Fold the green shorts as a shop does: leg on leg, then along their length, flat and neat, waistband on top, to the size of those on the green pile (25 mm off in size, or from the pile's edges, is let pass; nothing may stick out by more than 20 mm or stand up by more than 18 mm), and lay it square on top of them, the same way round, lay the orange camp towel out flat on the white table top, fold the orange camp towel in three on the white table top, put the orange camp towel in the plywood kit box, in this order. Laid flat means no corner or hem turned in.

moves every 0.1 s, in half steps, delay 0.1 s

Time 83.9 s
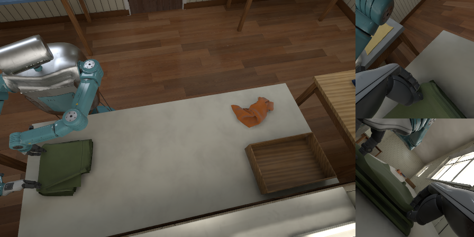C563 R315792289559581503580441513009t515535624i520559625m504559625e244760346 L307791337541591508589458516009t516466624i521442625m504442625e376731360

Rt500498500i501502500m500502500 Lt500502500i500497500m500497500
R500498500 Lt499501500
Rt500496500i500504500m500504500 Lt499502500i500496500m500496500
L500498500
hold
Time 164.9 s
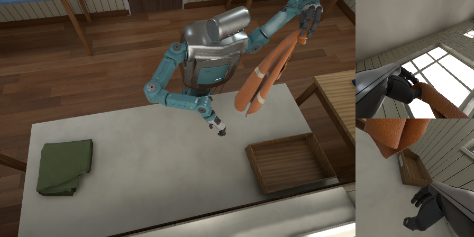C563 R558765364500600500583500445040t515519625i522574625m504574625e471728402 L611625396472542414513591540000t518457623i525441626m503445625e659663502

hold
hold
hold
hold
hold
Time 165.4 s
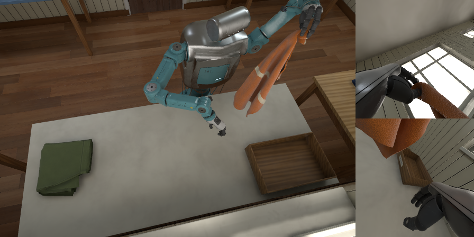C563 R558765364500600500583500445040t515519625i522574625m504574625e471728402 L611625396472542414513591540000t518457623i525441626m503445625e659663502

hold
hold
hold
hold
hold
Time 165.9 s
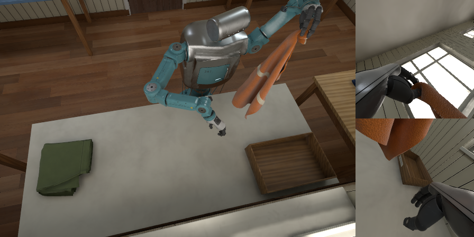C563 R558765364500600500583500445040t515519625i522574625m504574625e471728402 L611625396472542414513591540000t518457623i525441626m503445625e659663502

hold
hold
hold
hold
hold
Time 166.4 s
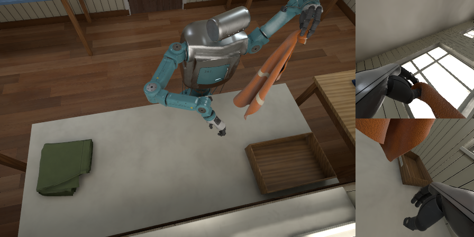C563 R558765364500600500583500445040t515519625i522574625m504574625e471728402 L611625396472542414513591540000t518457623i525441626m503445625e659663502

hold
hold
hold
hold
hold
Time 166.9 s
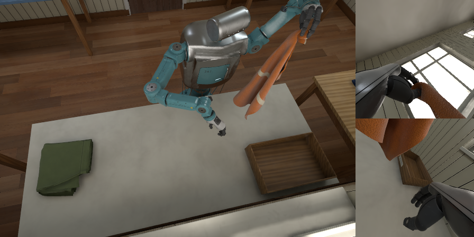C563 R558765364500600500583500445040t515519625i522574625m504574625e471728402 L611625396472542414513591540000t518457623i525441626m503445625e659663502

hold
hold
hold
hold
hold
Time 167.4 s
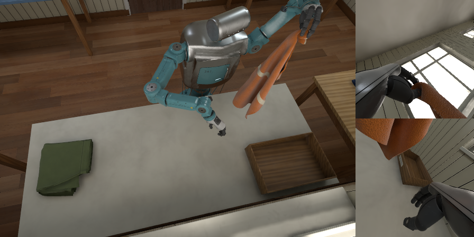C563 R558765364500600500583500445040t515519625i522574625m504574625e471728402 L611625396472542414513591540000t518457623i525441626m503445625e659663502

hold
hold
hold
hold
hold
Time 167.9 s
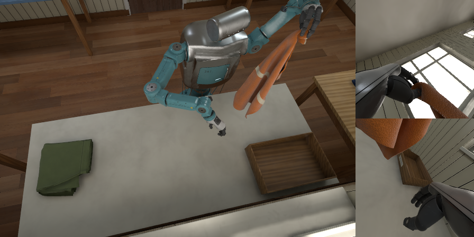C563 R558765364500600500583500445040t515519625i522574625m504574625e471728402 L611625396472542414513591540000t518457623i525441626m503445625e659663502

hold
hold
hold
hold
hold
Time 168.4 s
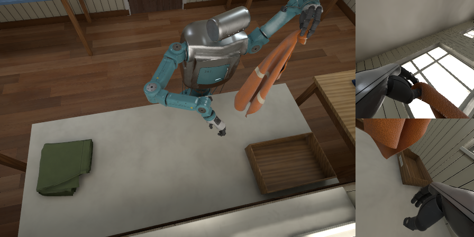C563 R558765364500600500583500445040t515519625i522574625m504574625e471728402 L611625396472542414513591540000t518457623i525441626m503445625e659663502

hold
hold
hold
hold
hold
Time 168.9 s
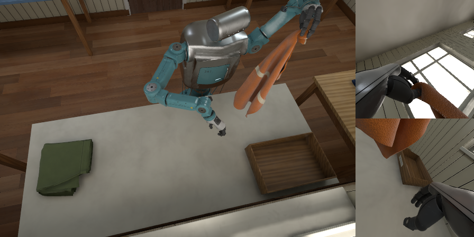C563 R558765364500600500583500445040t515519625i522574625m504574625e471728402 L611625396472542414513591540000t518457623i525441626m503445625e659663502

hold
hold
hold
hold
hold
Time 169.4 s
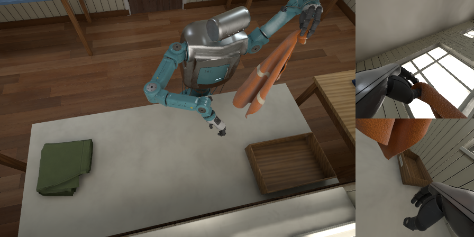C563 R558765364500600500583500445040t515519625i522574625m504574625e471728402 L611625396472542414513591540000t518457623i525441626m503445625e659663502

hold
hold
hold
hold
hold
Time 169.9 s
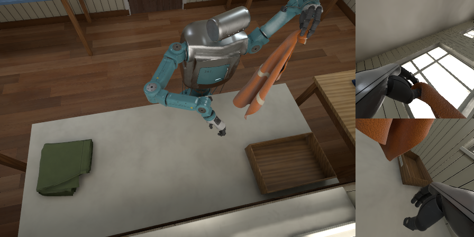C563 R558765364500600500583500445040t515519625i522574625m504574625e471728402 L611625396472542414513591540000t518457623i525441626m503445625e659663502

hold
hold
hold
hold
hold
hold
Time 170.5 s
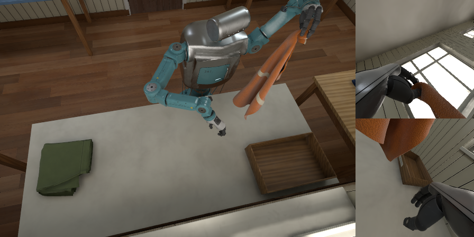C563 R558765364500600500583500445040t515519625i522574625m504574625e471728402 L611625396472542414513591540000t518457623i525441626m503445625e659663502

hold
hold
hold
hold
hold
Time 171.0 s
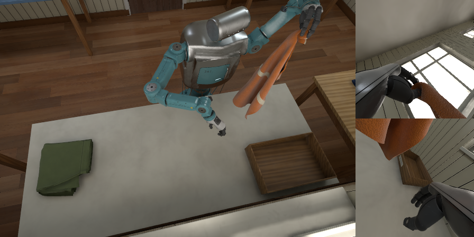C563 R558765364500600500583500445040t515519625i522574625m504574625e471728402 L611625396472542414513591540000t518457623i525441626m503445625e659663502

hold
hold
hold
hold
hold
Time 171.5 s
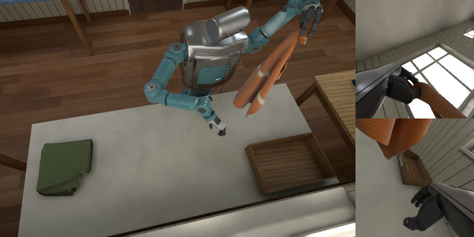C563 R558765364500600500583500445040t515519625i522574625m504574625e471728402 L611625396472542414513591540000t518457623i525441626m503445625e659663502

hold
hold
hold
hold
hold
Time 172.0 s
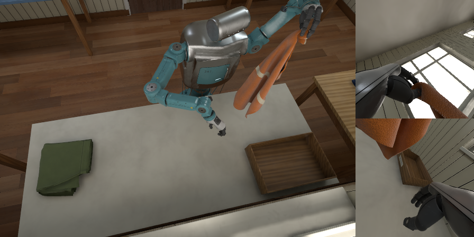C563 R558765364500600500583500445040t515519625i522574625m504574625e471728402 L611625396472542414513591540000t518457623i525441626m503445625e659663502

hold
hold
hold
hold
hold
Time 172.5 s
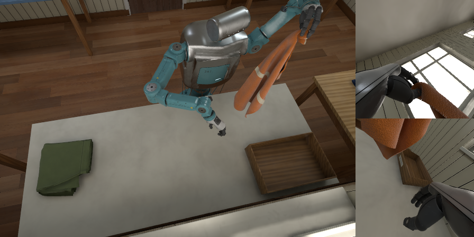C563 R558765364500600500583500445040t515519625i522574625m504574625e471728402 L611625396472542414513591540000t518457623i525441626m503445625e659663502

B500499500
B499493500
L500500500 B498482501
B496468501
B495455501
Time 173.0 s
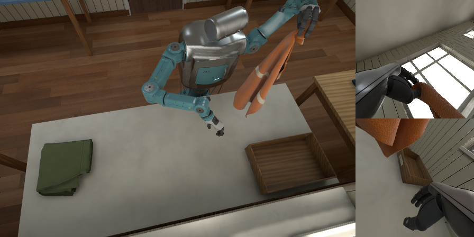C563 R554765364500600500584500445040t515519625i522574625m504574625e467728401 L607625396472542414513591540000t518457623i525441626m503445625e656663502

B494446502
B493442503
B493441502
B493444502
B494451502
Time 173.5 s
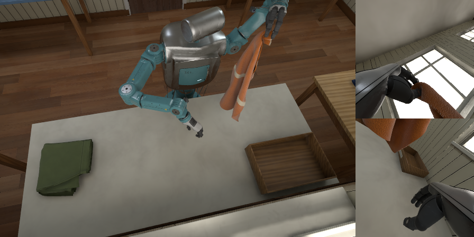C563 R524765361500600500584500446040t515519625i522574625m504574625e439728398 L576625394473542413513591540000t518457623i525441626m503445625e627663500

B496460502
B497472501
B498486500
hold
hold
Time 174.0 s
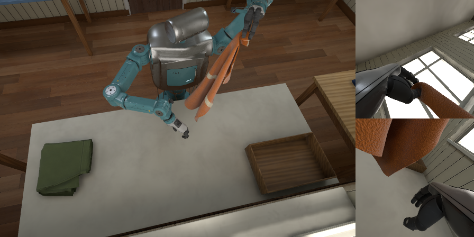C563 R507765360500600500584500446040t515519625i522574625m504574625e420728396 L560625392473542413513591540000t518457623i525441626m503445625e607663499

hold
hold
hold
hold
hold
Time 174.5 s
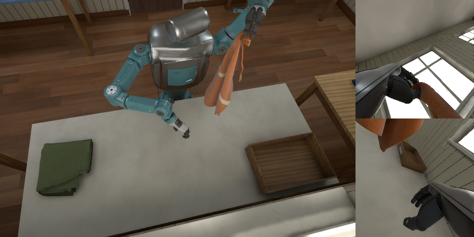C563 R508765360500600500584500446040t515519625i522574625m504574625e420728396 L561625393473542413512591540000t518457623i525441626m503445625e607663499

hold
hold
hold
hold
hold
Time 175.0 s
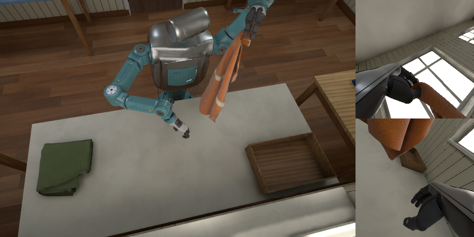C563 R508765360500600500584500446040t515519625i522574625m504574625e420728396 L561625393473542413512591540000t518457623i525441626m503445625e607663499

hold
hold
hold
hold
hold
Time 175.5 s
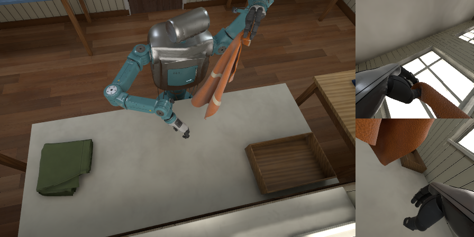C563 R508765360500600500584500446040t515519625i522574625m504574625e420728396 L561625393473542413512591540000t518457623i525441626m503445625e607663499

hold
hold
hold
hold
hold
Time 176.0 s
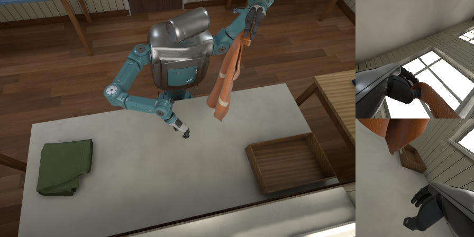C563 R508765360500600500584500446040t515519625i522574625m504574625e420728396 L561625393473542413512591540000t518457623i525441626m503445625e607663499

hold
hold
hold
hold
hold
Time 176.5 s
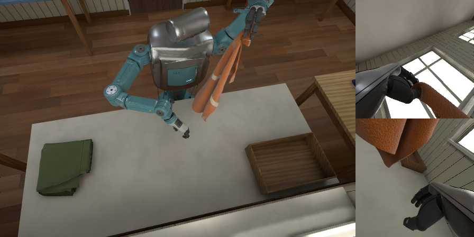C563 R508765360500600500584500446040t515519625i522574625m504574625e420728396 L561625393473542413512591540000t518457623i525441626m503445625e607663499

hold
hold
hold
hold
hold
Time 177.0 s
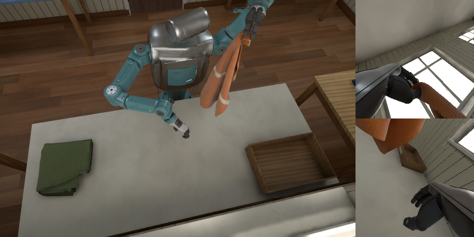C563 R508765360500600500584500446040t515519625i522574625m504574625e420728396 L561625393473542413512591540000t518457623i525441626m503445625e607663499

hold
hold
hold
hold
hold
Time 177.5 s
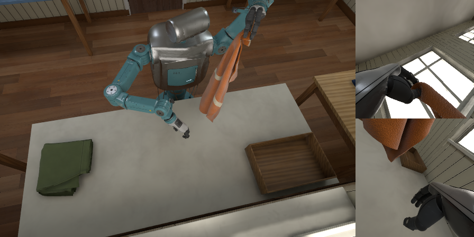C563 R508765360500600500584500446040t515519625i522574625m504574625e420728396 L561625393473542413512591540000t518457623i525441626m503445625e607663499

hold
hold
hold
hold
hold
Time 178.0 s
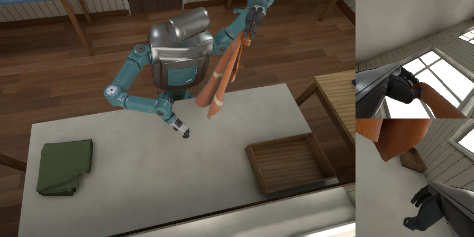C563 R508765360500600500584500446040t515519625i522574625m504574625e420728396 L561625393473542413512591540000t518457623i525441626m503445625e607663499

hold
hold
hold
hold
hold
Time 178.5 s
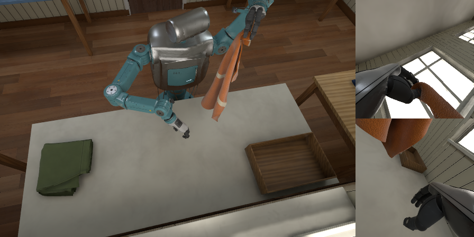C563 R508765360500600500584500446040t515519625i522574625m504574625e420728396 L561625393473542413512591540000t518457623i525441626m503445625e607663499

hold
hold
hold
hold
hold
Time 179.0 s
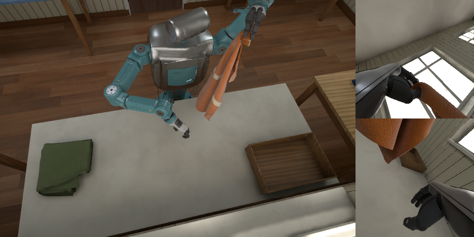C563 R508765360500600500584500446040t515519625i522574625m504574625e420728396 L561625393473542413512591540000t518457623i525441626m503445625e607663499

hold
hold
hold
hold
hold
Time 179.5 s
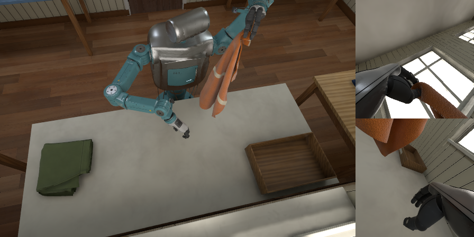C563 R508765360500600500584500446040t515519625i522574625m504574625e420728396 L561625393473542413512591540000t518457623i525441626m503445625e607663499

hold
hold
hold
hold
hold
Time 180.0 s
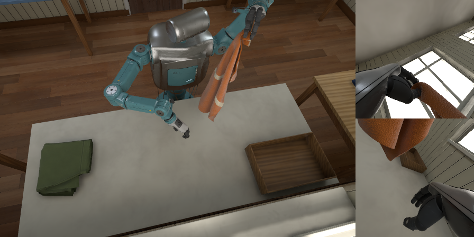C563 R508765360500600500584500446040t515519625i522574625m504574625e420728396 L561625393473542413512591540000t518457623i525441626m503445625e607663499

hold
hold
hold
hold
hold
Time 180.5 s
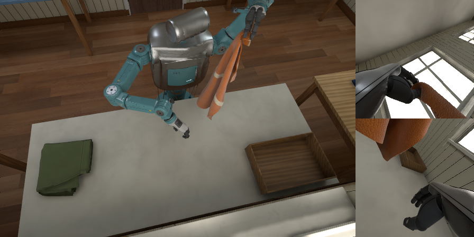C563 R508765360500600500584500446040t515519625i522574625m504574625e420728396 L561625393473542413512591540000t518457623i525441626m503445625e607663499

hold
hold
hold
hold
hold
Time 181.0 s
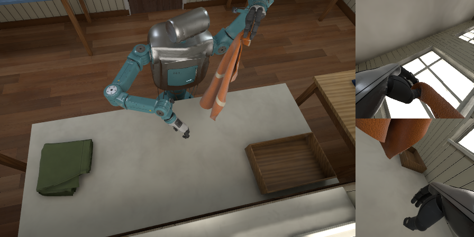C563 R508765360500600500584500446040t515519625i522574625m504574625e420728396 L561625393473542413512591540000t518457623i525441626m503445625e607663499

hold
hold
hold
hold
hold
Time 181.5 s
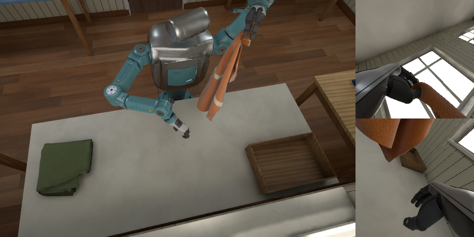C563 R508765360500600500584500446040t515519625i522574625m504574625e420728396 L561625393473542413512591540000t518457623i525441626m503445625e607663499

hold
hold
hold
hold
hold
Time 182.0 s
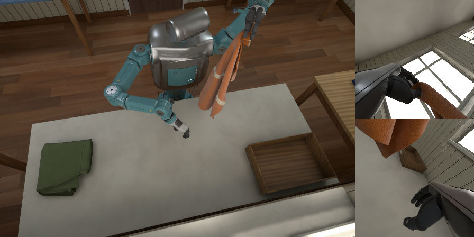C563 R508765360500600500584500446040t515519625i522574625m504574625e420728396 L561625393473542413512591540000t518457623i525441626m503445625e607663499

hold
R500500500500504496500 L500500500500498500500
R500500500500508492500i499501500m500501500 L502500498498496500500e496498504
R500500502501512490500 L502500496498496500500e494498502
R502500502503512490500i500501500 L504502494498496500500e492496502
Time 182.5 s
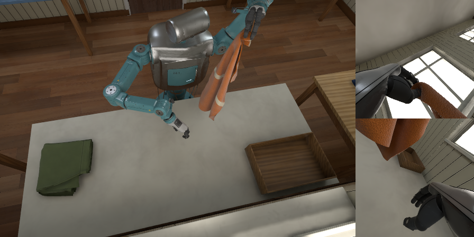C563 R508765360504600500582497443040t515519625i521574625m504575625e419729397 L561625392475541413512591540000t518457623i525441626m503445625e607662499

R504500502503512488500 L505502490498494500500e490494503
R502500500501514486500t500499500i500501500 L505502488498494500500e488492503
R502502502501516486500 L505504486498494500500e488492501
R504502504501516486500i500501500m500501500 L507504484496492502500e492494498
R508500504501516484500 L509504482496492502500e496498492
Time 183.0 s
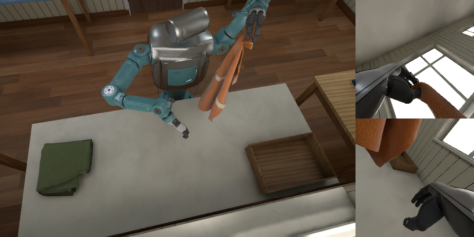C563 R509765361515599500573489433042t515518625i521575625m504575625e416731398 L563625389479540411510592539000t517457623i525441626m503445625e604661500

R508502502503518484500t501499500i500501500m500501500 L511506481498492500500e501500488
R508502504503518484500 L511508479498492500500e505500484
R508502504501518484500t500499500i500501500m500501500 L513508479496492500500e507502484
R508502506501520482500t500499500 L511510479496492500500e511506481
R508504506503520482500t500499500i500501500m500501500 L511512479496492500500e515508475
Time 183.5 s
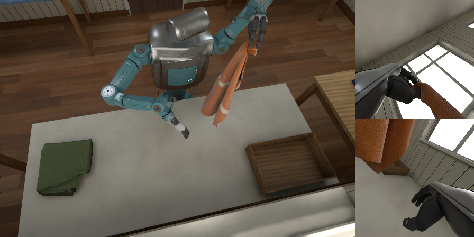C563 R512765362529596498559480422044t515517625i521576625m504577625e413734400 L566627384486538408507593537000t517457623i525441626m503445625e605661496

R510504505503520482500t500499500 L511512479496490502500e518510473
R510502505501522480500t500498500i500501500m500501500 L511512479496490502500e518510473
R510502507501522480500 L511514479498492500500t502474487e516510473
R508504506503522480500i500501500m500501500 L511514481496492500500e515510475
R508506506503522480500m500501500 L509514480496490500500e513510475
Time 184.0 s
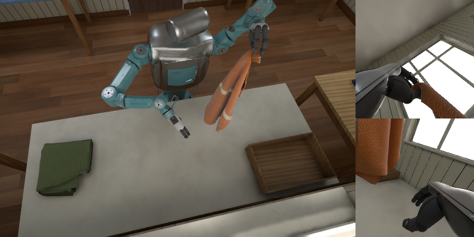C563 R515765363545589493538474411047t515516625i521578625m504578625e412740401 L569631378493535407504594535000t517457623i526441626m503444625e609663490

R510504507501522480500t500499500i500501500m500501500 L507516482496490500500e512510473
R508506506501522480500i500501500m500501500 L507516482496490500500e511512475
R510506507503522480500t500499500i500502500m500501500 L509516482496490500500e511510477
R510506509503522480500i500501500 L507516482498492500500e509510476
R510504509501522480500t500499500i500501500m500501500 L507518484498492500500e507510476
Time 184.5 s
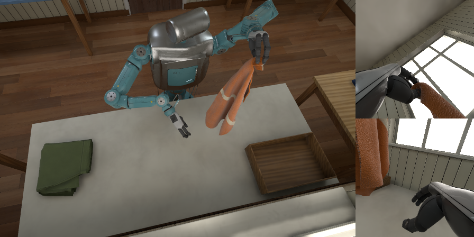C563 R518766364558580484514471405049t515515625i521579625m504579625e414749403 L571635373502532405501595532000t517457623i526441626m503444625e612666483

R508506508501524480500t500499500i500501500m500501500 L507518486496490500500
R510506507503524480500t500498500m500501500 L505518486496490500500
R510506509503522480500i500501500m500501500 L503518486496490500500
R510506509501522480500i500501500m500501500 L503520486496492500500e505508478
R510508507501522480500m500501500 L505522486496492500500e507510478
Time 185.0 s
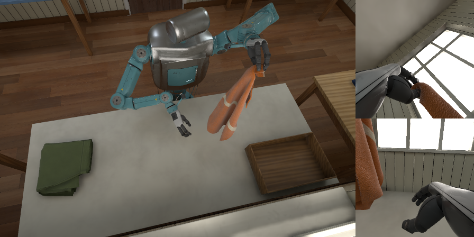C563 R520767366567569473489473404052t515513625i521580625m504580625e419759405 L573640369510529405498596529000t517457623i526441626m503444625e612667478

R510508507501522480500t500499500i500501500m500501500 L507524488498492500500e503506482
R510508509501522482500i500501500m500501500 L505524488498492500500e501506482
R509506511503520482500t500499500i500501500m500501500 L503524488496492502500e503508478
R512508509503520482500i500501500 L503528488496492500500e503510478
R512508507501520482500t500499500i500501500m500501500 L503528490498492500500e505512478
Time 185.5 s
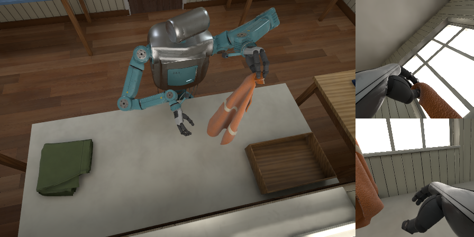C563 R523769367572557460466478408054t515512625i521581625m504582625e427768407 L574646366516527405496596527000t517457623i526441626m503444625e614670473

R510508509501520482500 L505528490498492500500e505512478
R510508509501520484500t500499500i500501500m500501500 L505528490498492500500
R510508509503518484500 L503530490498494500500
R510508507503518484500t500499500i500501500m500501500 L502532492498494500500e505514480
R510508507501518484500 L502530492498494500500
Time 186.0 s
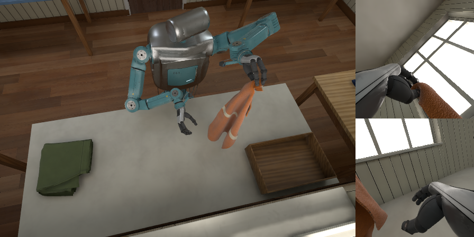C563 R526770369572546448448487416056t515511625i521583625m504583625e436776411 L575654363522526406495597525000t517457623i526441626m503444625e614672468

R510506507501516486500t501499500i500501500m500501500 L502526492
R508506506501514486500e528514508 L500524494498498500500
R506506506501514488500t500499500i500501500m500501500e526510507 L502522496
R506506506501514488500 L502520496
R506504504503512490500 L500516498
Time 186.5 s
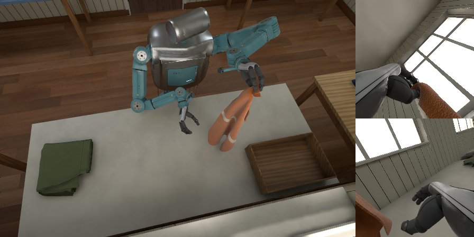C563 R527772370569538438435495424058t515510625i521584625m504584625e443781414 L576661362525524406494597524000t517457623i526442626m503444625e615675464

R506504504503510490500 L500514498
R504502502500508492500e519516517 L500512496500498500500
R502502502500506496500 L500508498
Re509514517 L500504500
R500500500
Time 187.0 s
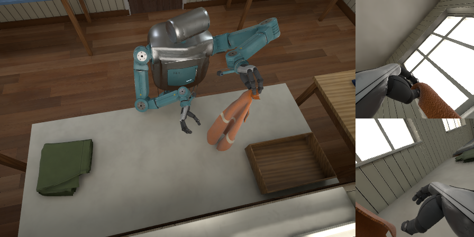C563 R528772371567534434429500429059t515510625i521584625m504584625e448785417 L576664361526524407494597524000t517457623i526442626m503444625e615676463

hold
hold
hold
hold
hold
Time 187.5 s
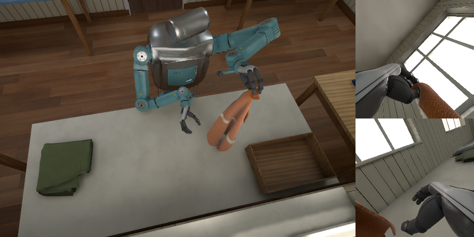C563 R528772371567534434429500429059t515510625i521584625m504584625e449786419 L576664361526524407494597524000t517457623i526442626m503444625e616676463

hold
hold
hold
hold
hold
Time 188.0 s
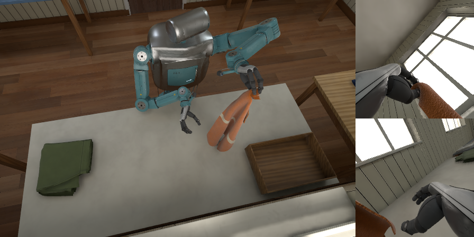C563 R528772371567534434429500429059t515510625i521584625m504584625e449786419 L576664361526524407494597524000t517457623i526442626m503444625e616676463

hold
hold
hold
hold
hold
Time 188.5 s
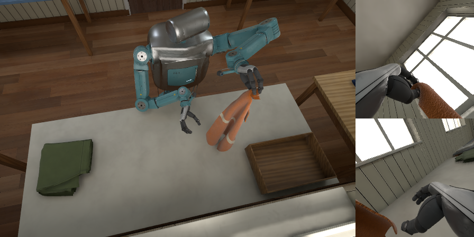C563 R528772371567534434429500429059t515510625i521584625m504584625e449786419 L576664361526524407494597524000t517457623i526442626m503444625e616676463

hold
hold
hold
hold
hold
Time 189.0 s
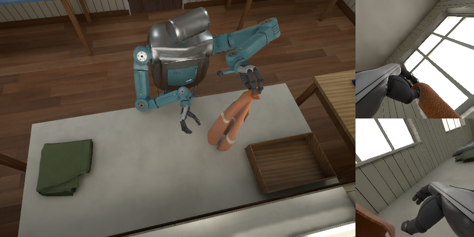C563 R528772371567534434429500429059t515510625i521584625m504584625e449786419 L576664361526524407494597524000t517457623i526442626m503444625e616676463

hold
hold
hold
hold
hold
hold
